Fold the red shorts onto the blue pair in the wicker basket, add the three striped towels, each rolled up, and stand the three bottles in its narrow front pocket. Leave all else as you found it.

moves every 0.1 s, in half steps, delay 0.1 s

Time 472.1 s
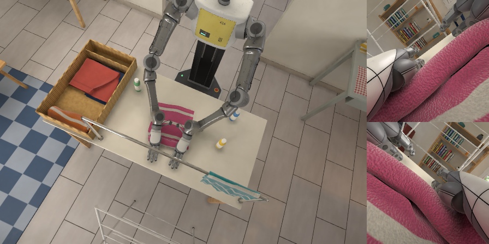C569 R494862333495592461490461409039t530604601i529655605m505666610r481656605e478789454 L528863324485592464535539585040t530396602i529345605m505335610r482347610e614777393

R509490536 L509492536e511490493
R511492534 L509492534500500500500e509490493
R509492534 L509492534e511492495
R509492536 L509492534
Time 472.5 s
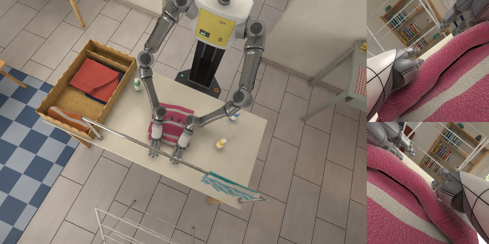C569 R496860340495592461489460409039t530604601i529655605m505666610r481656605e470787458 L530861331485592464535539585040t530396602i529345605m505335610r482347610e618774391

R509490536 L509490536
R509492534 L509492534
R506494527 L508494527
R505494519 L505496519
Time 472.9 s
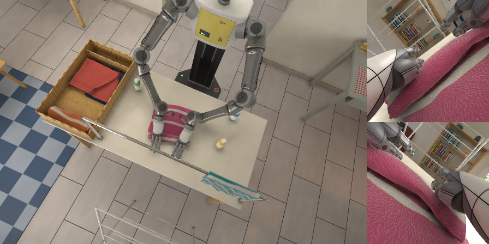C569 R498859348495592461489460409039t530604601i529655605m505666610r481656605e465786462 L532860338485592464535539585040t530396602i529345605m505335610r482347610e621773390

R503496510 L503498510
L501498504
hold
hold
